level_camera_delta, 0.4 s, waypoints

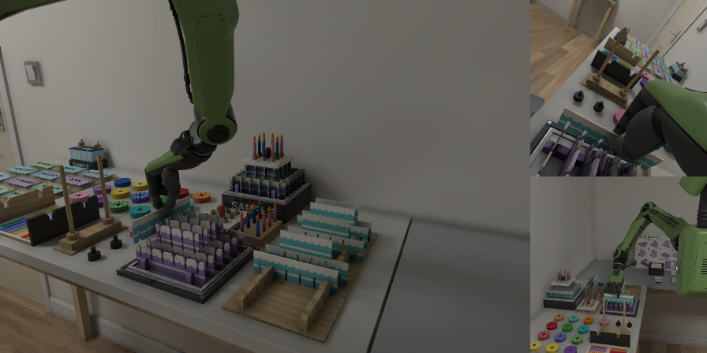R -200 272 669, -10 99 2, -84 -9 54, 0, tips 16 39 124, 17 53 125, 6 44 67, -10 41 59. Base. Camera 367, 0 29 96, 100 0 0

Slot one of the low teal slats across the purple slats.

R499498500500496500501t501506498i501495498m500499500r500500500 B500500500
